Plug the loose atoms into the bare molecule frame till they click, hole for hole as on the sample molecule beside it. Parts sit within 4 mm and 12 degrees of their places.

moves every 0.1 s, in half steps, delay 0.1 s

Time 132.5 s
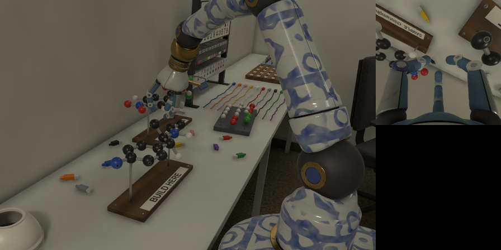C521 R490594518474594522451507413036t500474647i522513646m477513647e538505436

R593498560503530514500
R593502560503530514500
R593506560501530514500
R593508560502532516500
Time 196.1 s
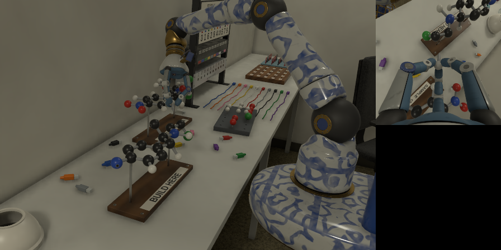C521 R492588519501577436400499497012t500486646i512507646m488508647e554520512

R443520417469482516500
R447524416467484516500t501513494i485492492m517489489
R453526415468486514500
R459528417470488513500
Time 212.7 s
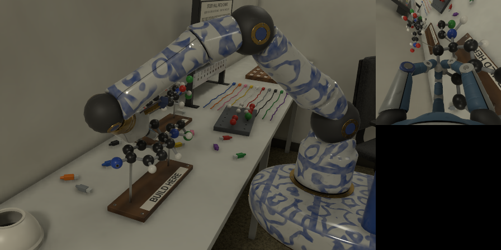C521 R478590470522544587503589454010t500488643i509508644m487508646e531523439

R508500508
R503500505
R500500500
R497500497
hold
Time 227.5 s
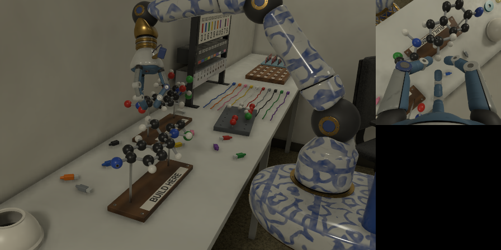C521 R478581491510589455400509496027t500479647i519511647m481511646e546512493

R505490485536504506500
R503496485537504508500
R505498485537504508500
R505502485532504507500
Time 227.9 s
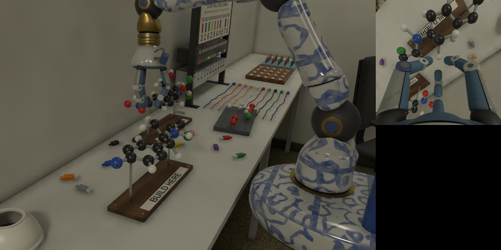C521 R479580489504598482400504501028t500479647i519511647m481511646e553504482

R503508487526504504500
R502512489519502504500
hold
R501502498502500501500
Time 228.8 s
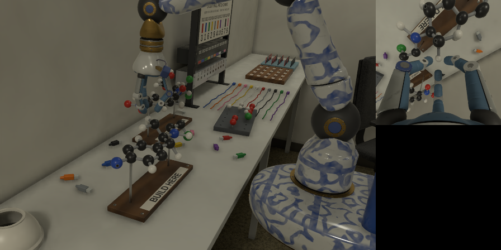C521 R480582487500600500400500504028t500479647i519511647m481511646e557500475

R498522500
R500526500
R500522500
R500516500
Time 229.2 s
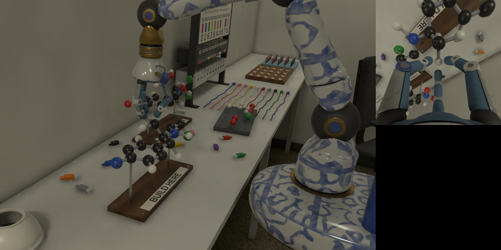C521 R480586487500600500400500504028t500479647i519511647m481511646e556501475

R500512500
R500506500
R500502500
hold
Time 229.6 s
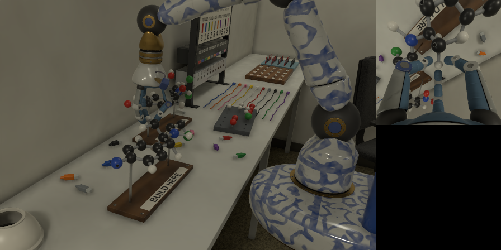C521 R479589487500600500400500504028t500479647i519511647m481511646e555501475

Rt500506500i495497500m504498500
hold
Rt500506500i495497500m504498500
Rt500506500i495497500m504498500
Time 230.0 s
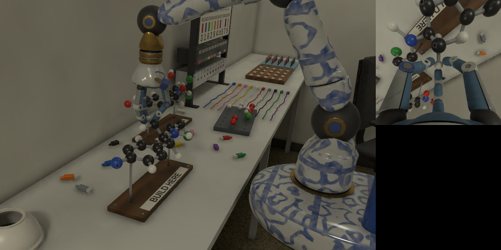C521 R479589487500600500400500504019t500484647i515509647m484509647e555501475

Rt500506500i495497500m504498500
Rt500500499i499499499m502499500
Rt500506496i492495495m506496496
Rt500511494i486492491m512493492
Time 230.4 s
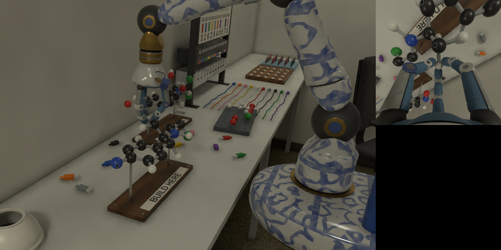C521 R479589487500600500400500504016t500485647i514508648m486508647e555501475

Rt500515493i482490489m516491490
Rt500512495i485491492m513493493
Rt500509496i488493494m510494495
hold
Ri488492493
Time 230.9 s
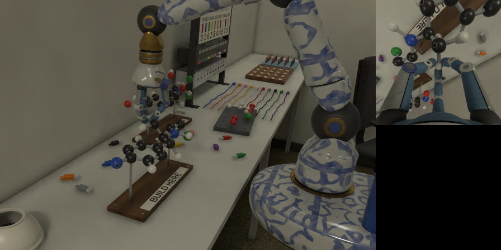C521 R479589487500600500400500504013t500487647i513507647m486508646e555501475

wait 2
R495500512
R485500522500498500500
R468502522500488500500
R452504516500478500500
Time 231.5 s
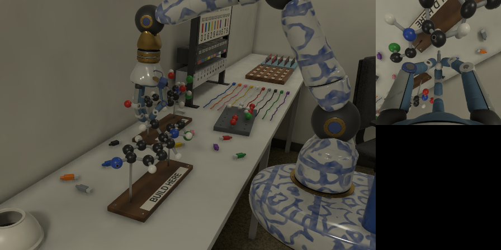C521 R477589490500600500400500502013t500487647i513507647m486508646e554502476

R438508500500470500500
R430512482500466500500t500510495i487492493m512494494
R433514463500462502500t500511494i485491491m513493493
R441514452500462502500t500512494i484490490m515492492
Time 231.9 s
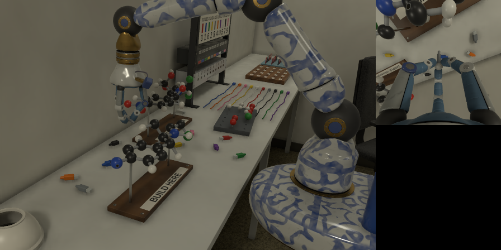C521 R463591489501600499402501479013t500487647i513507647m487508646e542510479

R453514443500462502500t500513493i483490489m515491491
R460514438500462502500t500511494i485490491m514492492
R473514430499462502500t500510495i486491492m512493493
R486514425500462502500t500509496i488492494m511494495
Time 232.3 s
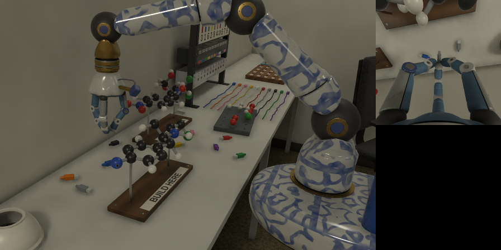C521 R453594476500600499413500451013t500487646i512507647m486508646e533518476

R501512428500466500500
R512510438500470500500i488492493
R522508454500476500500m511494494
R525504469500484500500
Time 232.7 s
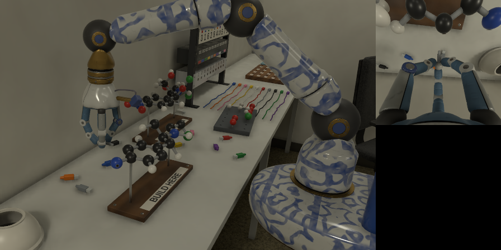C521 R454597461500600500428500431013t500487647i513507647m486508646e532519471

R517500486500492500500
hold
hold
hold
R506498499500498502500
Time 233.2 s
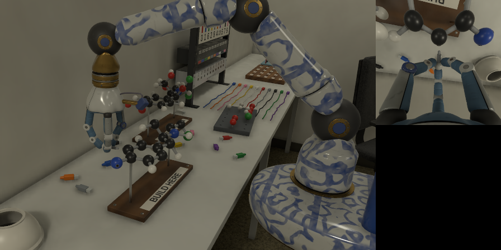C521 R456598458500600500432500427013t500487647i513507647m486507646e534516470

R512498497500496502500
R512498497
R508500498
R508500500
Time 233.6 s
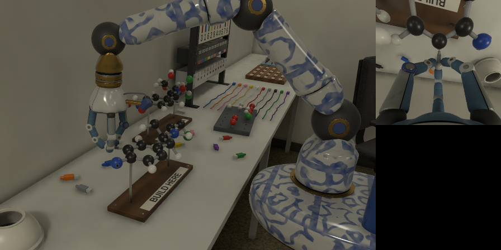C521 R458597458499600500433500426013t500487647i513507647m486507646e536514470

R508498500
R508498498
R506500499
R504500499
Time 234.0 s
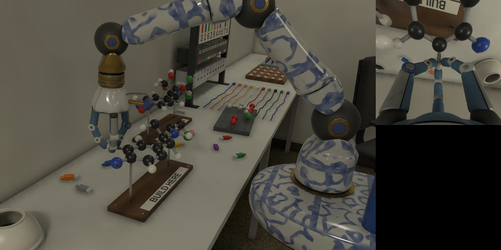C521 R460597457499600500433500426013t500487647i513507647m486507646e537513470

R502500500
hold
hold
R510500498t500516491i480487486m520490488
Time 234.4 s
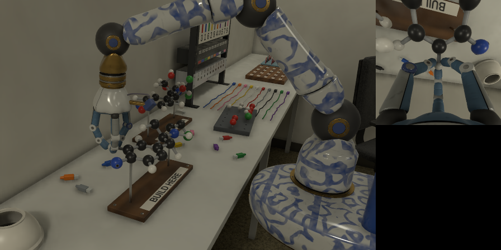C521 R460597457499600500433500426013t500487647i513507647m486507646e537513470

R519500495t500525484i469482475m530484477
R523498494t500529480i466478468m536480469
R525498494t500529478i465477464m542477460
R521498495500498498500t500531475i463476458m545474456
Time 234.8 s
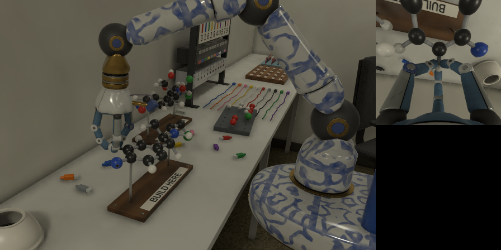C521 R462598457498600501433499426010t500491644i508507645m483510647e539511470

Rt500531474i463475455m546473453
Ri463475456m547473453
R517498494t500529476
hold
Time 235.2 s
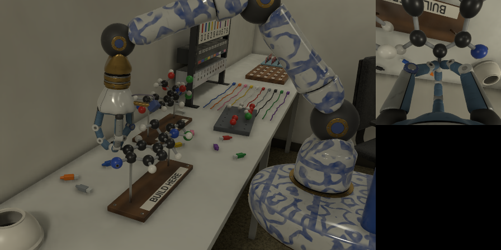C521 R463598457498600501434499425009t500495642i507508645m482510647e540510470

R509500496
R503500497
R498500499
R494500501
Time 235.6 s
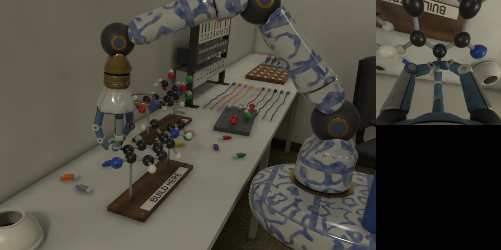C521 R463597457498600501434499425007t500496642i505506644m481510648e539511470

R494502501
R494502501
Ri465478458
hold
Rt500522484i470482471m540478468
R498500500t500508495i488493492m516491492
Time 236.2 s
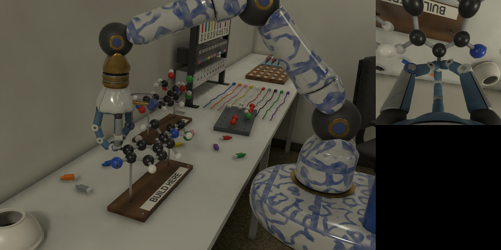C521 R462597457499600500434500425007t500495642i506505644m481509648e538512470

R500500500t500499500i501500500m500500501
R500500500t500499500i501501500m499500500
Rt500499500i501501500m499501500
Rt500499500i501501500m499501499
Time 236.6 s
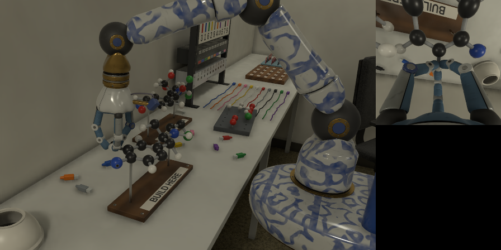C521 R462597457499600500434500425012t500492643i508507645m479511649e539511470

Rt500493501i506503500m497502499
Rt500489502i510504501m498502498
Rt500486504i510504502m500501499
Rt500492502i506502501m503499499
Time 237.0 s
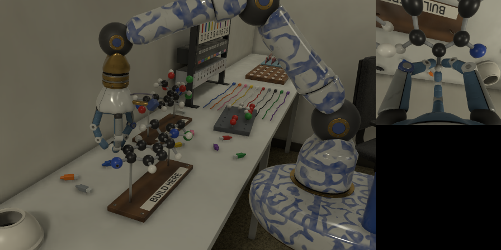C521 R462597457499600500434500425024t500484644i514509645m477512647e539511470

R502490500t500497502i502501501m504498500
R502480500
R502470501
R503462503502504500500t500498500i502501501m500501500
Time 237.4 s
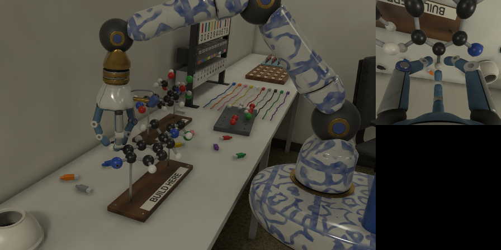C521 R463594457499600500434500425028t500479647i518511646m480511647e539511470

R510454516504512501500t500497500i503501500m498501500
R520446530508518500500
R534444549511524502500
R547452567513530503500
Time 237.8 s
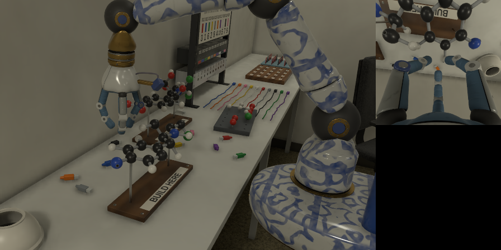C521 R466584462499600505426502432032t500476647i521512646m479512647e544507470

R558464579515532503500
R559474582515532503500
R561486582513534503500
R564494585513534503500
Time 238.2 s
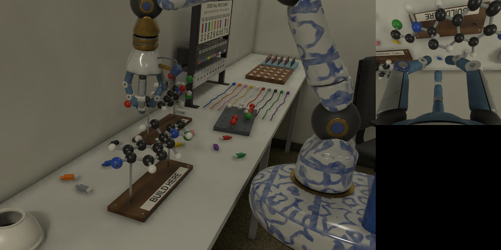C521 R478577479498599516412506453033t500476647i521512646m479512647e557499470

R561500584513532503500
R561504584513532503500
R563510584513532503500
R563514584514532505500
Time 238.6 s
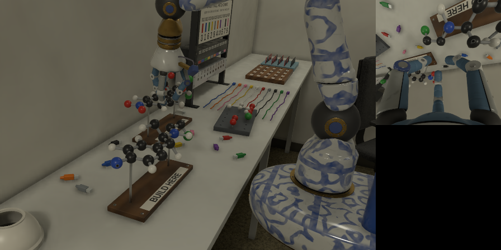C521 R492577498500597525403506477033t500476647i521512646m479512647e568495470

R563520582514532505500
R561522582514532505500
R561524582514532507500
R562528580512530507500
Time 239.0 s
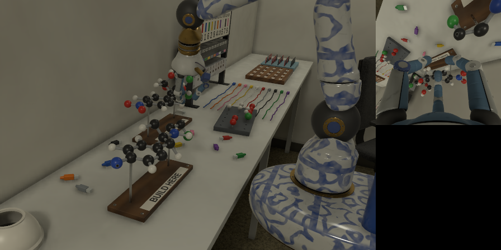C521 R506582517503594534400502502033t500476647i521512646m479512647e575493470

R562530578512530507500
R560534578514532507500
R560536578514532507500
R560538578514532507500
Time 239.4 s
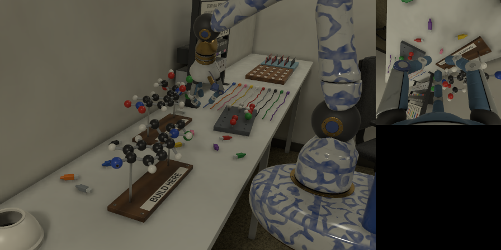C521 R520589534506591541403495526033t500476647i521512646m479512647e577493471

R559540576514532507500
R557544575514530507500
R557546575514530507500
R557548575514532507500
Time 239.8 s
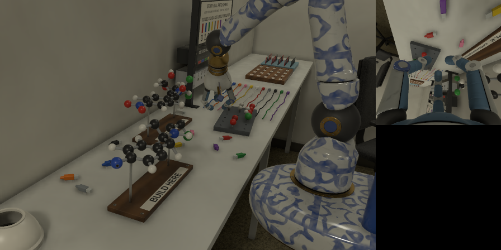C521 R534598551512587548413487547033t500476647i521512646m479512647e573494476

R552550570514530509500e467520541
R546550565516528508500e463524542
R538546557514524505500
R530540546511520503500
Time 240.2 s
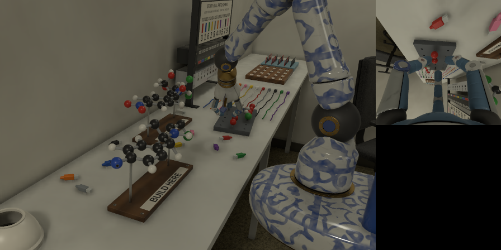C521 R545609566519583553427476564033t500476647i521512646m479512647e566499485

R521534536509516504500
R512528526507512504500
R508518515
hold
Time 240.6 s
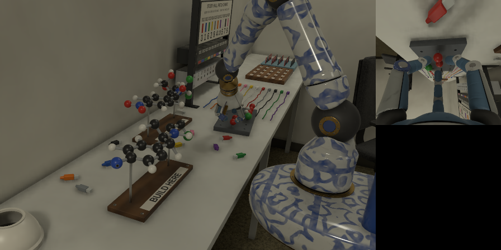C521 R549616573523580555435471570033t500476647i521512646m479512647e558504491

R500498500502500500500
hold
hold
R501508504
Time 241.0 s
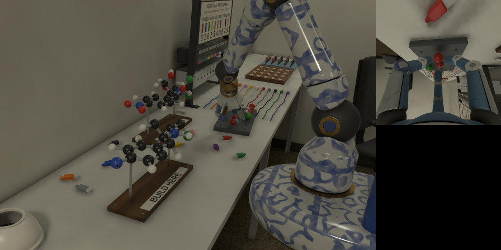C521 R550616574523580556435470570033t500476647i521512646m479512647e557505491

R504516509
R505520513
R505520513
R505516511
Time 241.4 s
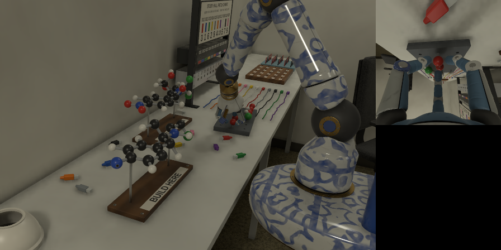C521 R550620576523580556435470570033t500476647i521512646m479512647e555506493

R504512509
R503508505
R501504504
hold
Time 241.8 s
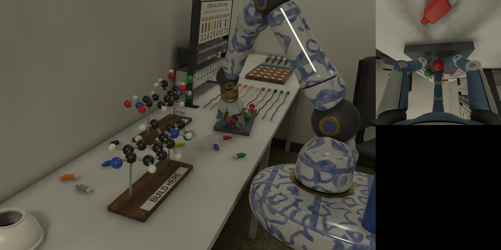C521 R551622577523580556435470570033t500476647i521512646m479512647e553509495

hold
R500500500t500504500i498499500m503499500
Rt500506500i496498500m505497500
Rt500506500m505497500
Rt500506499i496498500m505497499
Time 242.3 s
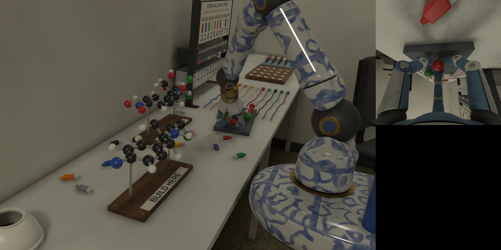C521 R551623578523580556435470570028t500479647i520511646m481511647e553509495

Rt500506499i496498500m506497499
Rt500501499i496498500m501500499
Rt500501500i499499500m502499499
Rt500506498i494496497m508495496
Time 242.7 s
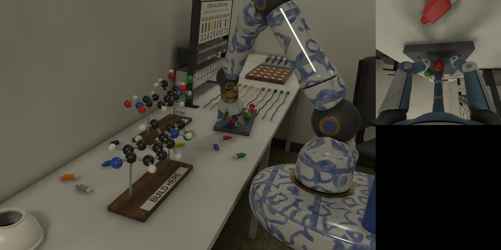C521 R551622578523580556435470570021t500483647i516510647m484510647e553509495

Rt500510496i489493494m513492494
Rt500510495m513492493
Rm512493494
hold
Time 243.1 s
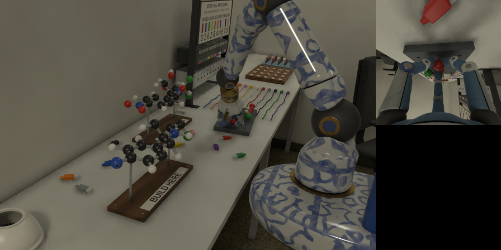C521 R551622578523580556435470570019t500484647i515509646m485509647e553509495

hold
R500490500
R500478498
R499468496502496500500
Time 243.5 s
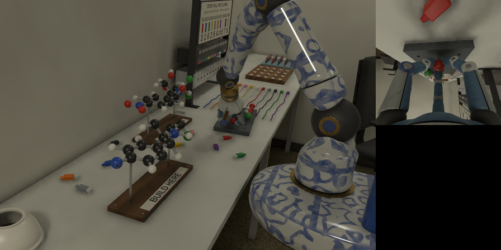C521 R551621578523580556435470570019t500484646i515509646m485509647e553508495

R496460491503492495500
R488452474506488490500
R479446456509482487500
R471440433512476483500t500510496i488493494m512492494
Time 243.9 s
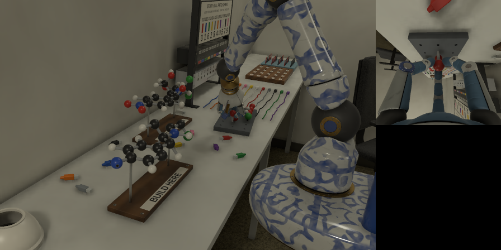C521 R549612574522577560428471563019t500484646i515509646m485509647e558503489

R468438417514472480500t500511495i487492493m514491493
R465440406515470476500t500512494i485492491m515490491
R463444398514470474500t500513494i485491491m516490491
R464450393512470474500
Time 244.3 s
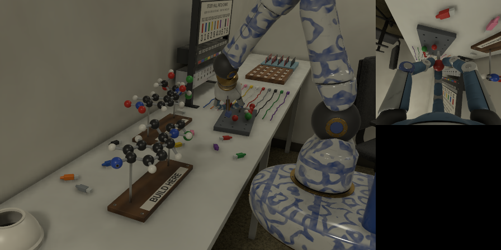C521 R542598555518566572412478542018t500484646i515509646m485508647e567496474

R467456391512470472500
R467460389511470471500
R467464389511470471500
R469470388511470471500
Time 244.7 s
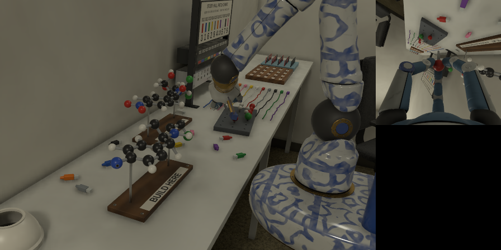C521 R534588531512556582402494519018t500484646i515509646m485508647e577492466

R469474388509470471500
R471478388509470469500
R471482388511470469500
R469486390511470471500
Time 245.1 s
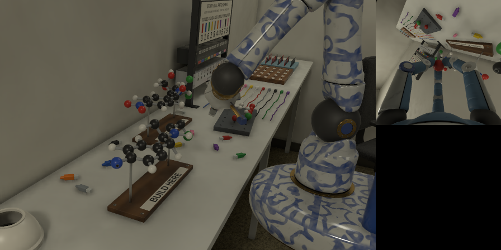C521 R527581507503547588401516495018t500484646i515509646m485508647e579492460

R469488390509470471500
R469492390509468471500
R467496391511468471500
R467500391512468472500
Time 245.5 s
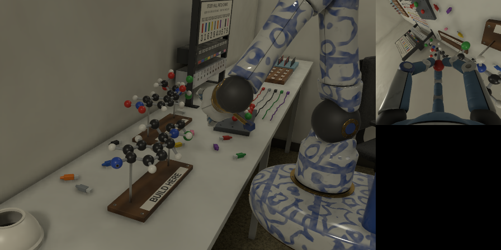C521 R520578484490540591411537474018t500484646i515509646m485508647e574493454

R466504391512468472500
R464508393514468472500
R463512396514468474500
R461516398515468476500
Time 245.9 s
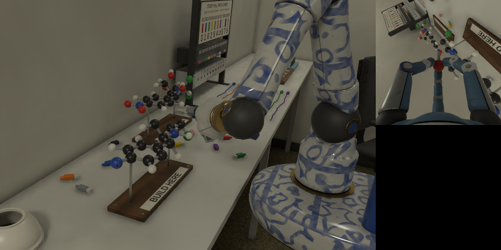C521 R512579460476534591429558460018t500484646i515509646m485508647e565498445

R460518401515466476500
R456522404517464477500i487490492
R453526406518464479500
R450530411518464481500
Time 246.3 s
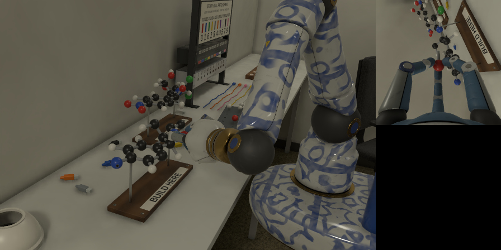C521 R502582438458528586452574453018t500484646i515509646m485508647e556505434

R447536418518464481500
R441540428519462483500
R436542439521462487500
R434544458522462489500
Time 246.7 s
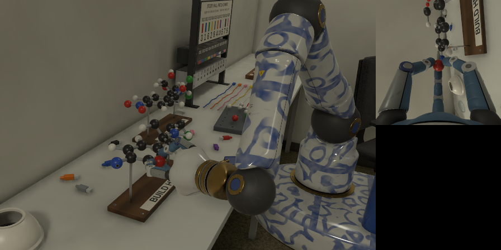C521 R489590421440523577475585455018t500484646i515508646m485508647e549515424

R433544477520464491500
R440536508517470492500
R452526530513476495500
R466514539508484498500e483498523
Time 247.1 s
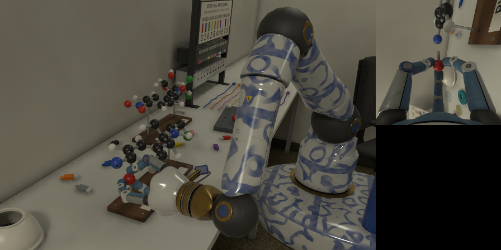C521 R475598418425517564490593464018t500484646i515508646m485508647e543522420

R480506536504490499500
R491502523t500511495i489492494m514492493
Rt500509496i491493495m512493494
hold
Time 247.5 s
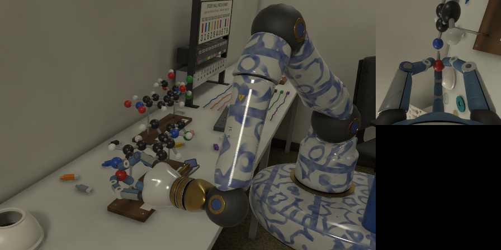C521 R471599424421516559493594466018t500484646i515509646m485508647e541521424

hold
R499500504500496498500m511493494
R496498507498492499500
R496498509
R498498507
